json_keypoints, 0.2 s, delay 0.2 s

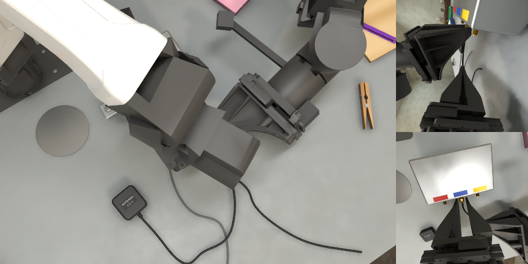R 231 -141 47, -21 16 -96, 1 99 16, 17. L 296 -105 47, 16 -95 -26, 2 27 -96, 0. Camera 459 -214 647, -26 14 -96, 54 84 -2
{"right": {"points": [256.6, -160.7, 162.6, 231.1, -159.5, 43.9, 231.4, -122.8, 50.0]}, "left": {"points": [276.4, 9.4, 78.6, 295.9, -102.0, 37.1, 295.6, -107.5, 56.5]}}

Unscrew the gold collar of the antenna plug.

{"right": {"points": [256.6, -110.6, 160.1, 230.6, -157.7, 51.2, 230.9, -121.7, 41.9]}, "left": {"points": [276.3, 9.2, 78.7, 295.8, -102.1, 37.3, 295.5, -107.6, 56.6]}}
